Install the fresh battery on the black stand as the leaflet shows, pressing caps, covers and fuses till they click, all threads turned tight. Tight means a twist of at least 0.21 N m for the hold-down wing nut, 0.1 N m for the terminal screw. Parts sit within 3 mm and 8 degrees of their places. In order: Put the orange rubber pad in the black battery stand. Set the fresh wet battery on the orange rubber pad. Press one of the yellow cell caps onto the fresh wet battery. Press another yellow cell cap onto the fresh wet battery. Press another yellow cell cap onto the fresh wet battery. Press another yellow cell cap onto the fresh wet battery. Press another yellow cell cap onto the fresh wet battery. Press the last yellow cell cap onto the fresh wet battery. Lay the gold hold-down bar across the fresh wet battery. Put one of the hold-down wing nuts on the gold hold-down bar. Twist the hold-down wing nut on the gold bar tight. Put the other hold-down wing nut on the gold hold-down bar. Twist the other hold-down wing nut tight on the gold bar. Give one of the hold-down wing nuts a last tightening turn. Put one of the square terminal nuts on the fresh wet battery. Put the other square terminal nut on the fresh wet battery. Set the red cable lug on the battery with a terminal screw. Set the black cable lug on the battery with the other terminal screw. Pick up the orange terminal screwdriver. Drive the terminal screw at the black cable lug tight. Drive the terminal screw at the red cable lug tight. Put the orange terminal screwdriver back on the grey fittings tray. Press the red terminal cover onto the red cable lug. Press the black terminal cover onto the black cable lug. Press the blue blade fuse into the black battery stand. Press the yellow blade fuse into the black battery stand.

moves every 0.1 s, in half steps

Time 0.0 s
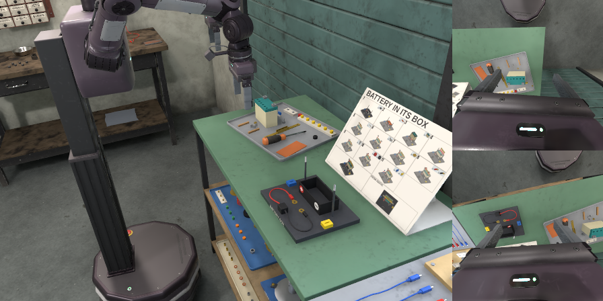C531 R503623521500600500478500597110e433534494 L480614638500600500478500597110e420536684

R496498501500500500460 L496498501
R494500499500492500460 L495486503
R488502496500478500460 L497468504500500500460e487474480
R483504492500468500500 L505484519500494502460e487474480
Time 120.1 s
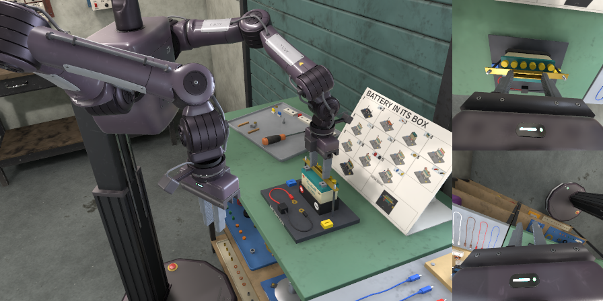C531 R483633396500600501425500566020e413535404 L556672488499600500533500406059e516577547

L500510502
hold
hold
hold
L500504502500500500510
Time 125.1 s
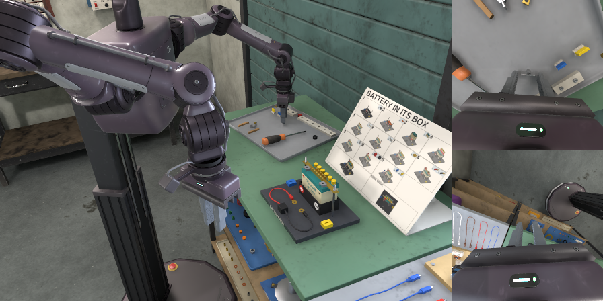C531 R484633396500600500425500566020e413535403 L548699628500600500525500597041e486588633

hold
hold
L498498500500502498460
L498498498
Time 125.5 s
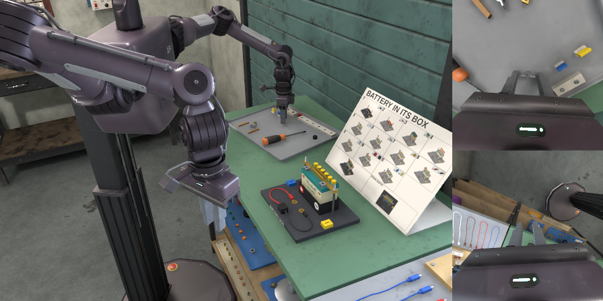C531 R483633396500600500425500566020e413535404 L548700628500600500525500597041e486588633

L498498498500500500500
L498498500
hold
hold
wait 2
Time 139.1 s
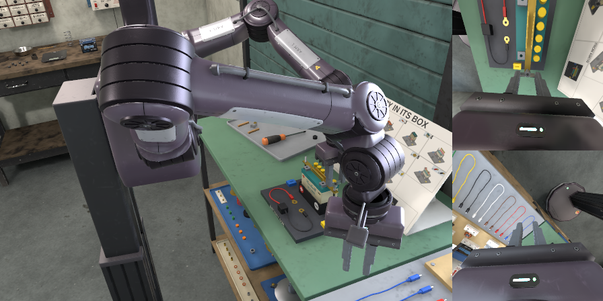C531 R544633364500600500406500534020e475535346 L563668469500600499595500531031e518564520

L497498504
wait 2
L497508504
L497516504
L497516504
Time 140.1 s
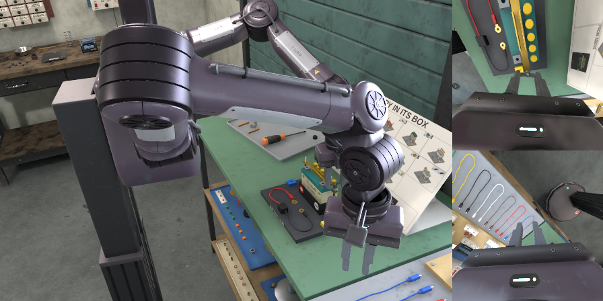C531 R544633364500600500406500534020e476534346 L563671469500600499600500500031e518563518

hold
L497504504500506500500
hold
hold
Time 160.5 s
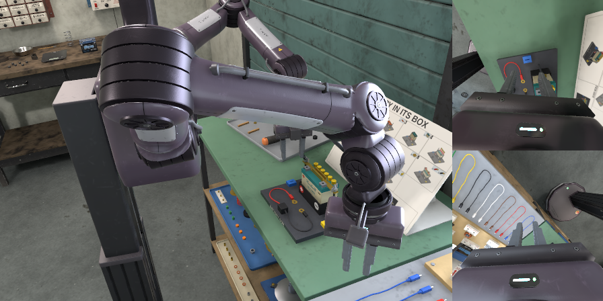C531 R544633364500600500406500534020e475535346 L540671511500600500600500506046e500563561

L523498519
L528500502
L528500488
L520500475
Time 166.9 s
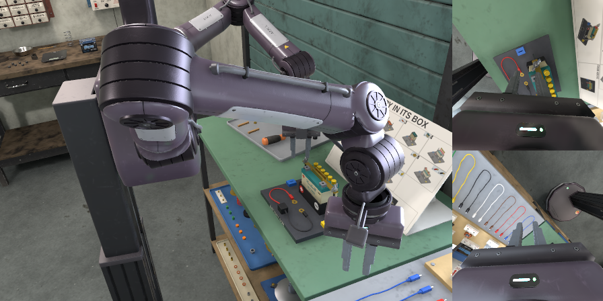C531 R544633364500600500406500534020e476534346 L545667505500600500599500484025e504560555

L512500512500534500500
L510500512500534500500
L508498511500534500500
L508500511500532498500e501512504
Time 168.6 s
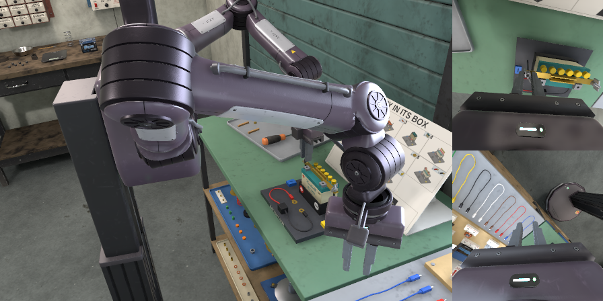C531 R544633364500600500406500534020e475534346 L550672508500600499530500405015e505563555

L496498501500598500500
L495498503500598500500e502504498
L495498503500600500500
L495500503500600500500e502506500
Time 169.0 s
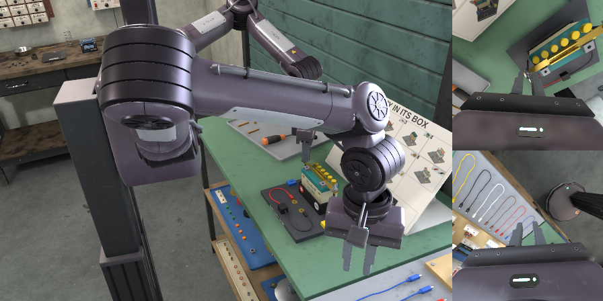C531 R544633364500600500406499534020e475535346 L550672508500600500458500409016e505564555

L495498503500594500500
L495498503500560500500
hold
hold
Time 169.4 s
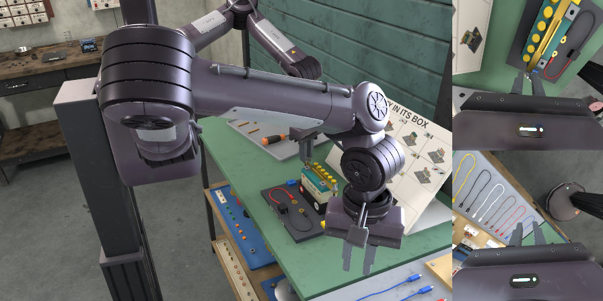C531 R544633364500600500406499534020e475534346 L550672508500600500423500437017e505563555

hold
L495498503500472500506
L495498503500448500500
L497500504500462500500
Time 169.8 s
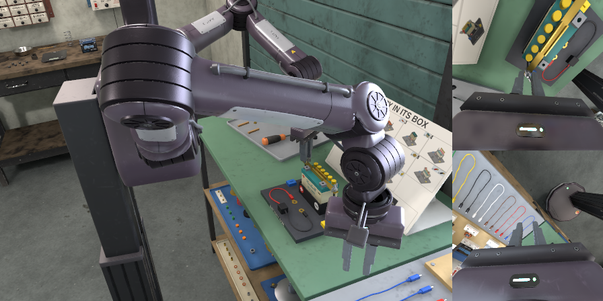C531 R544633364500600500406500534020e475534346 L550671508500600500436500423017e505565556

L498500502500486500500
hold
hold
hold
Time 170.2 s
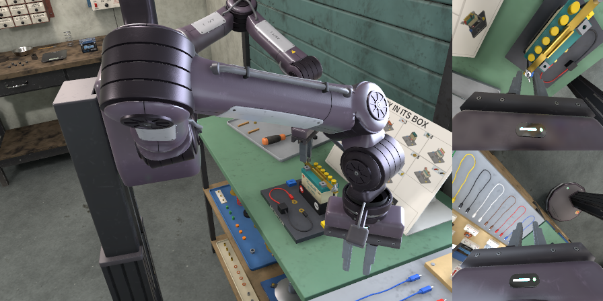C531 R544633364500600500406499534020e475535346 L550672508500600500441500419023e505565556

hold
hold
hold
L498482500500496500492
L501466494500492500500
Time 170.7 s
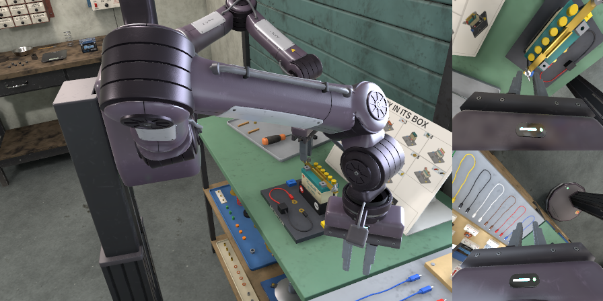C531 R544633364500600500406500534020e475535346 L550669508500600500443500418023e505565556

L505472482500480500500
L506490471500468500500
L509498465500462500500
L511500465500462500500
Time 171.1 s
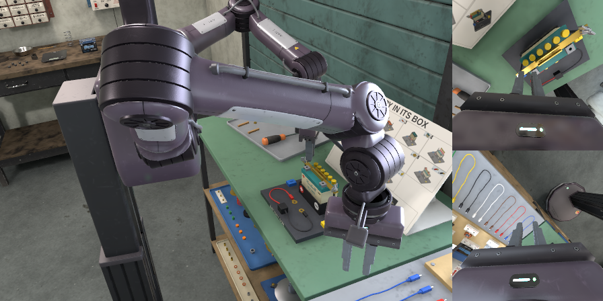C531 R544633364500600500406500534020e475535346 L552667501499600500464500407015e507565553

L511500467500462500500
L509500467500462500500
L509498467500464498500
L509498467500464498500
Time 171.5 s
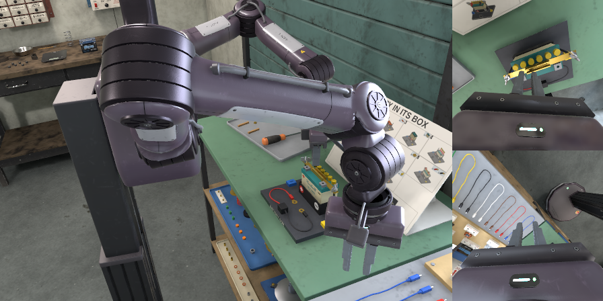C531 R544633364500600500406500534020e475534346 L555667494500600500491500400015e511568547

L511498467500462500500
L509500467500462500500
L509500467500462500500
L511498467500462500500
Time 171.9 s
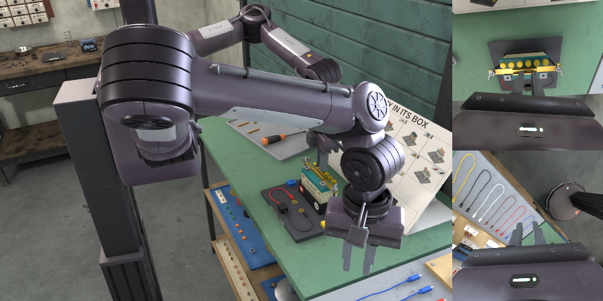C531 R544633364500600500406500534020e475534346 L558667486499600500521500402015e514571541

L509498467500464500500
L509498467500464498500e513506465
L509498467498462498500e512494461
L509498467498462500500e510492461
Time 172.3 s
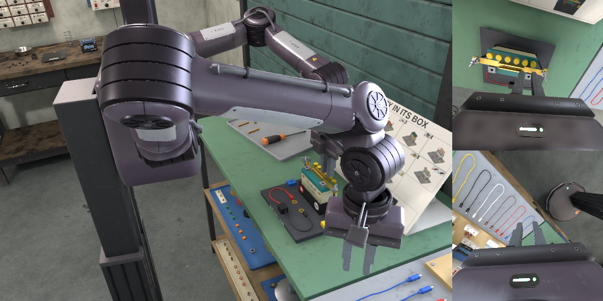C531 R544633364500600500406500534020e475534346 L560667478500600500548500412015e517572534

L511498467500462500500
L511500467500464500500
L508504469500466500500
L506510475500470500500e507506467
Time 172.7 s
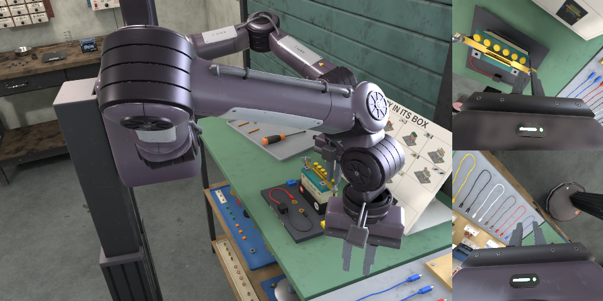C531 R544633364500600500406500534020e475535346 L563667472499600500567500426015e519574527

L502518486500482498500e504498472
L501524496500494498500
L496516501
hold
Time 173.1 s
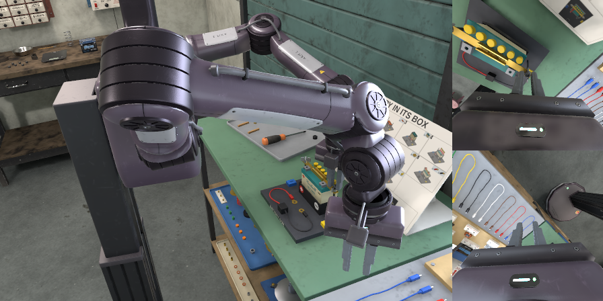C531 R544633364500600500406500534020e475535346 L563672470500600500573500432015e520574523

hold
hold
L498500500500542500500
L498500502500584500500
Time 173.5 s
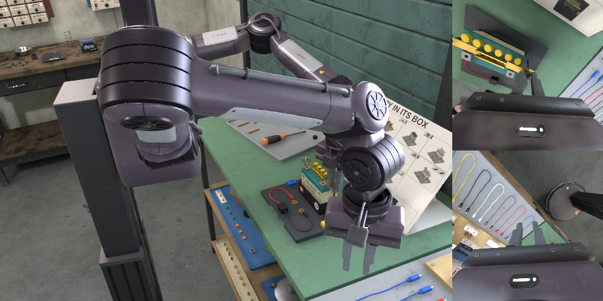C531 R544633364500600500406500534020e475535346 L563672469500600500557500418015e520573523

L498498502500598500500
L498496502498598500500e499472482
L498498502498600500500
L497498504500600500500
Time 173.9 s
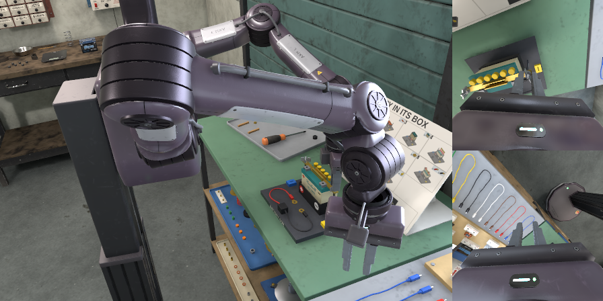C531 R544633364500600500406499534020e476534346 L563672469500600500485499401015e519567520

L495498503500600500500
L495498503500600500500
L495498503500600500500e496486483
L497498504500594498500e499498492
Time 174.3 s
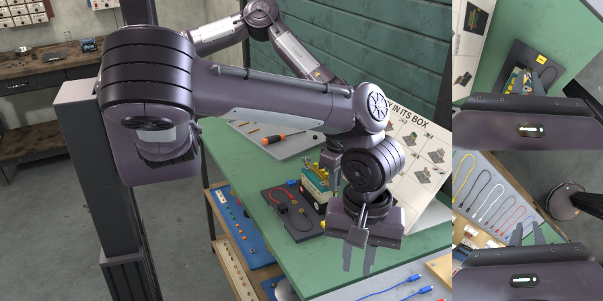C531 R544633363500600501406499534020e475534346 L563672469499600500422500437017e518562517

L497498506500558500500
L497498506500522500500
hold
hold
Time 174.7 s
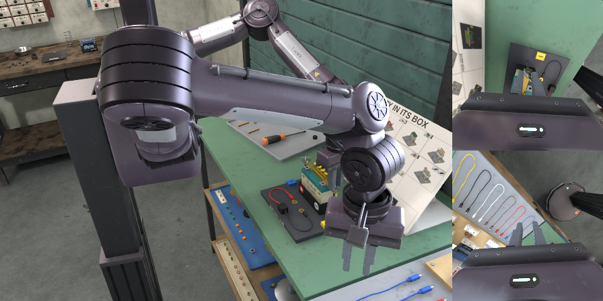C531 R544633363500600500406500534020e475534346 L563672469500600500413500451017e518562517

L497498506502472500506
L497498506502448500500
L497498504500460500500
hold
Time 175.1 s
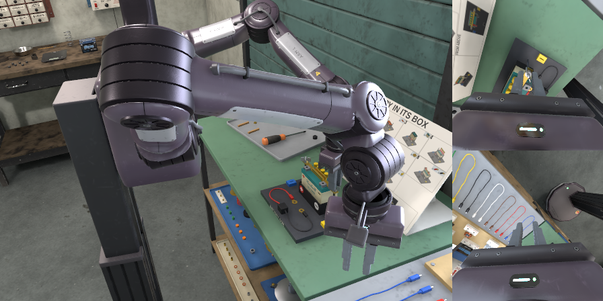C531 R544633364500600500406500534020e475534346 L563672470499600500428499431023e518564518

hold
hold
hold
hold
hold
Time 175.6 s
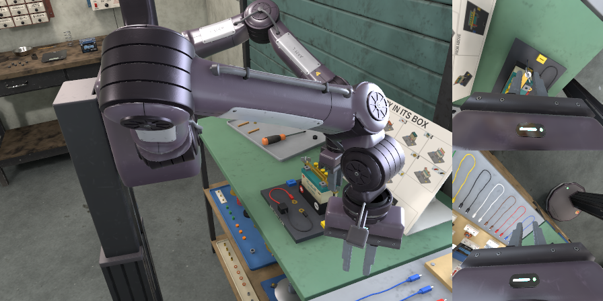C531 R544633364500600500406500534020e475535346 L563672470499600500428500431023e519564518

hold
hold
L497476506500498498500
L494456513500496498496
L483460546500486500500
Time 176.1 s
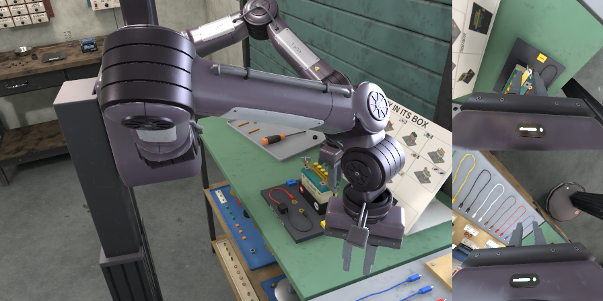C531 R544633364500600500406499534020e475534346 L563667471500600500429500430023e517561520

L472478581500474502500
L467492602500468500500
L466498608500466500500
L466500608500466500500
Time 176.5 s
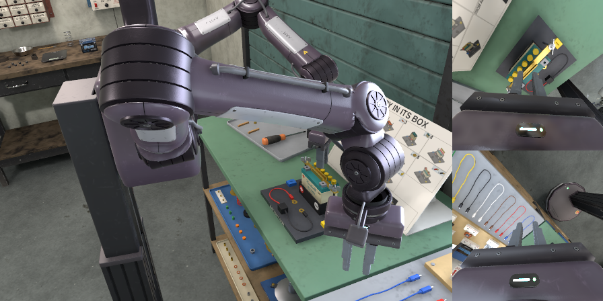C531 R544633364500600500406500534020e475535346 L557664491500600500446500416019e512559539

L467500604500466500500
L465502602500466500500
L467504604500466500500e450522582
L467508606500466500500e447528577
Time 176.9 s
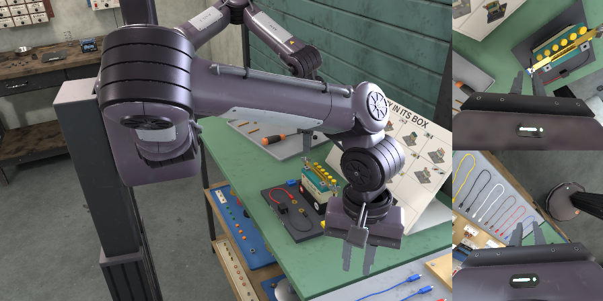C531 R544633363500600501406499534020e475535346 L550665513500600500470500405019e501561559

L466512608500464502500e446526567
L467516606500466502500e442534565
L467520604502466500500e441534556
L467522602502466500500
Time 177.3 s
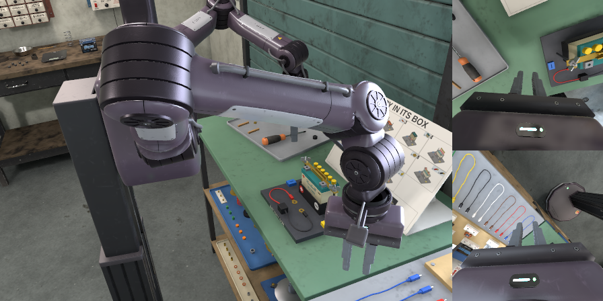C531 R544633364500600500406499534020e476535346 L543669537500600500496500400019e487567574

L467520602500466500500
L469520603500466500500e440534538
L467522602502466500500
L467522604502466500500
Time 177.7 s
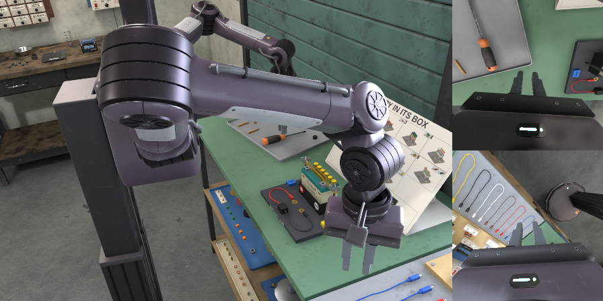C531 R544633364500600500406500534020e475535346 L537674559499600500523500403019e473574582

L469522603500466500500
L470522601500466500500
L468522600500466498500
L468520600502466498500
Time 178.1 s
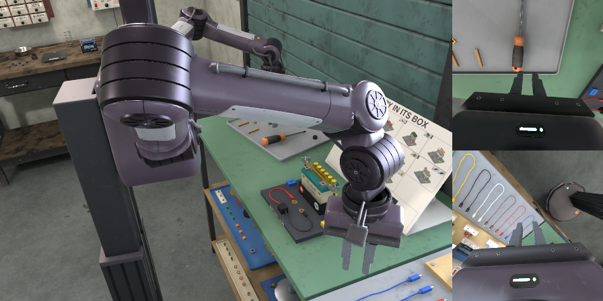C531 R544633364500600500406500534020e476535346 L530679582500600499547499412019e463578586

L467520602502466500500
L470520601500466500500
L470522601500466500500e495522503
L470520601502466500500
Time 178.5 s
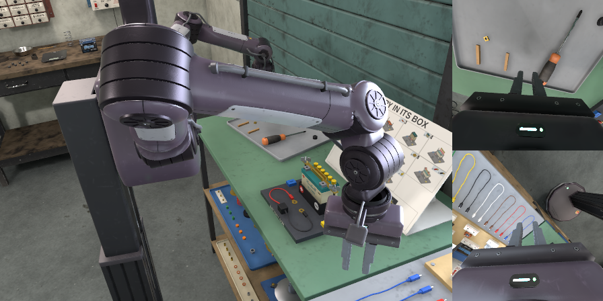C531 R544633364500600500406500534020e476535346 L523684605500600499568499427019e459582587

L468520600502466500500
L470520599502466500500
L469522593500468500500
L479526562500480498500
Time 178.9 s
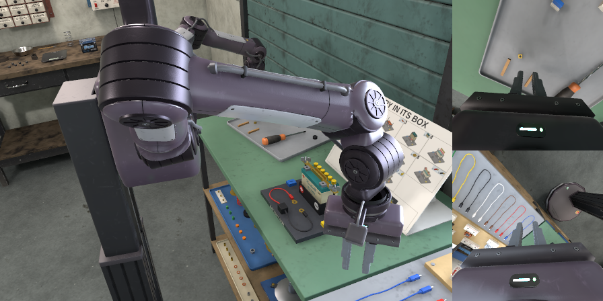C531 R544633364500600500406500534020e475535346 L517689626499600499585500447019e464586586

L490530531502490498500
L495520509
hold
hold
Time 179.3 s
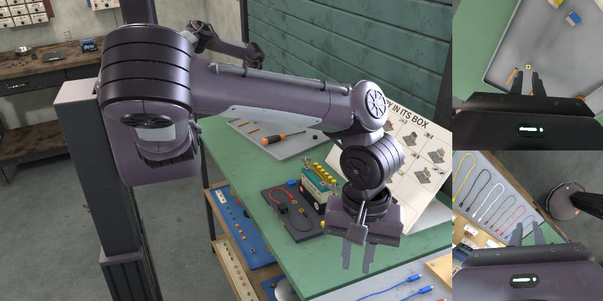C531 R544633364500600500406500534020e475535346 L515694631500600499587500451019e466589585

L498496498
hold
hold
hold
L499496496
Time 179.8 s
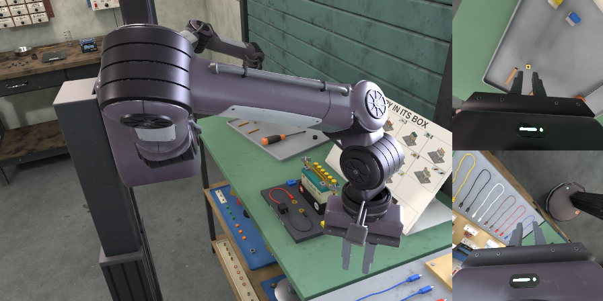C531 R544633364500600500406500534020e475535346 L515693631500600500587500451019e466589585

hold
hold
L498498498
hold
L498508498
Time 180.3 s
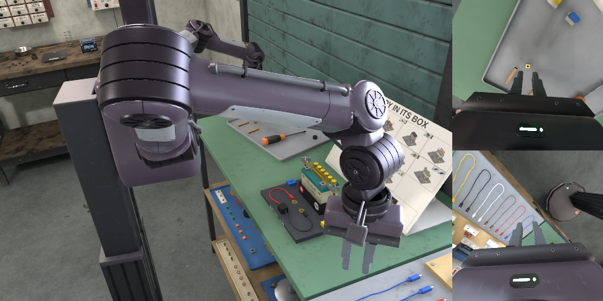C531 R544633364500600500406500534020e475535346 L516693630500600500587500451019e466588585

L499526496
L499538496
L498538498
L498526498500498500500
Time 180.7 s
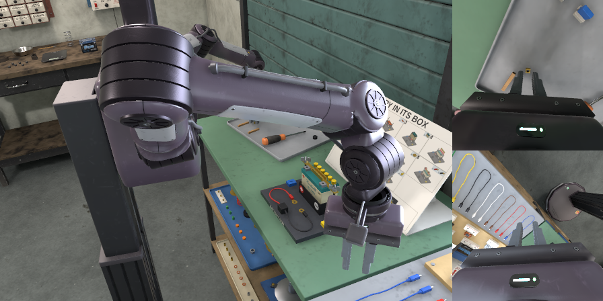C531 R544633364500600500406500534020e475535346 L515701630500600500587500451019e469592584

hold
L498498498
L496496497500500500481
hold
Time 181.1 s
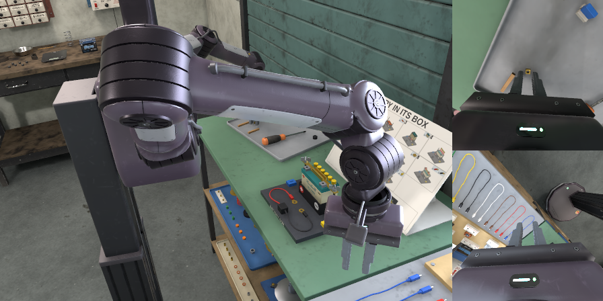C531 R544633364500600500406500534020e475535346 L515702630500600499587500451019e470593584

hold
hold
hold
hold
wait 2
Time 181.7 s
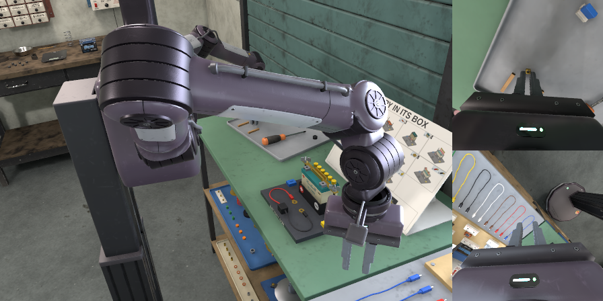C531 R544633364500600500406500534020e475535346 L515702630500600499587500451009e470593584

L498476498
L499454494
L502436472500504500500
L508430447500508500500
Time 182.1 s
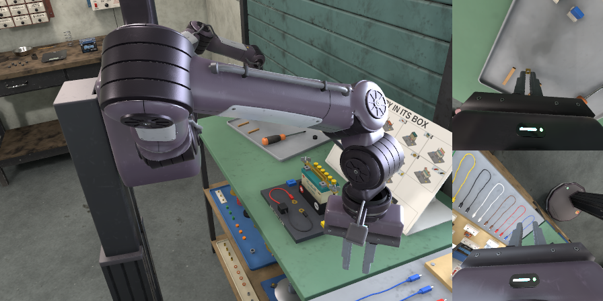C531 R544633364500600500406500534020e475535346 L516694628500600499587500450009e465588586

L513444421500512500500
L516464403500514500500e469480508
L517476397500516500500e479484505
L517478397500516500500
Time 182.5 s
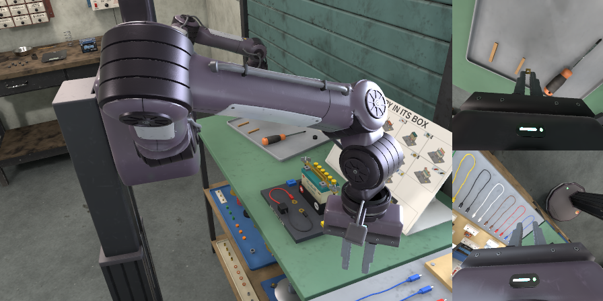C531 R544633364500600500406500534020e476534346 L520685609500600500581500441009e456583587

L519478398498516502500
L519476398498516502500
L517478397500516500500
L517478397500516500500
